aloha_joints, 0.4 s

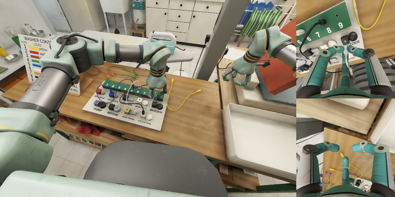R joints 86 44 -82 66 -134 104 14, 634 -385 962, 15 -4 -99, -89 42 -15, 34, tips 0 -25 133, 22 12 133, -22 12 132. L joints 92 14 -99 89 -118 98 -45, 509 17 927, -1 0 -100, 0 -100 0, 7, tips 0 13 146, 9 -6 146, -9 -6 146. Torso joints 378. Base. Camera 103 7 1407, 62 7 -78, 12 -99 0
[1.597, 0.244, -1.727, 1.549, -2.060, 1.703, -0.793, 0.05, 0.000, 0.013, 0.146, 0.009, -0.006, 0.146, -0.009, -0.006, 0.146, 1.494, 0.765, -1.425, 1.150, -2.331, 1.820, 0.243, 0.24, 0.000, -0.025, 0.133, 0.022, 0.012, 0.133, -0.022, 0.012, 0.132, 0.378, 0.000, 0.000, 0.000]

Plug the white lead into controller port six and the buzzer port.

[1.560, 0.237, -1.747, 1.534, -2.082, 1.676, -0.785, 0.18, 0.000, -0.014, 0.130, -0.022, 0.012, 0.119, 0.020, 0.012, 0.121, 1.494, 0.764, -1.425, 1.149, -2.331, 1.820, 0.243, 0.24, 0.000, -0.025, 0.133, 0.022, 0.012, 0.133, -0.022, 0.012, 0.132, 0.378, 0.000, 0.000, 0.000]
